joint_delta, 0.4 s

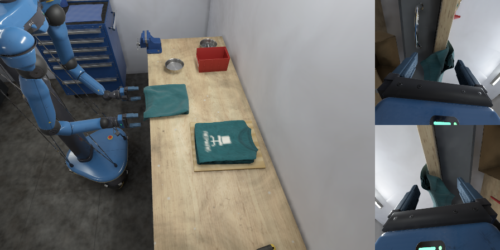R joints -33 -22 81 -126 -45 46, 433 -136 853, 100 -3 0, 0 0 -100, 94. L joints -36 -20 80 -126 -44 45, 439 112 854, 100 -2 0, 0 0 100, 94. Torso joints 735. Base. Camera 603 -1023 1991, 11 57 -81, 99 -15 3

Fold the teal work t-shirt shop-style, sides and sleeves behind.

R498459590545527439466 L494460592553524432466 B500500500
